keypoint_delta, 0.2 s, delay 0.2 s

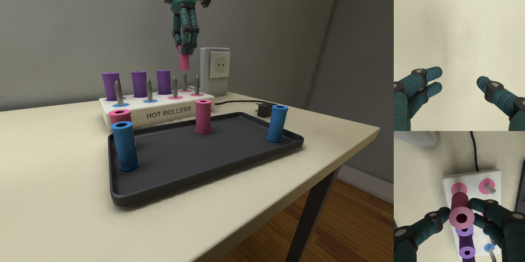R -37 -19 527, 1 100 -1, 47 -2 -88, 23, tips 0 -20 146, 12 20 147, -12 21 147. L -421 -6 62, 2 100 1, -54 0 84, 46, tips 0 32 146, 12 -31 147, -12 -31 147. Base. Head -33 24. Camera 944, 0 41 91, 100 0 0

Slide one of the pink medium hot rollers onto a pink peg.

R500503500507500489493500515t500508497i500494498m500493498 L500500500498500504503500496t500500500i500500500m500500500 B500500500
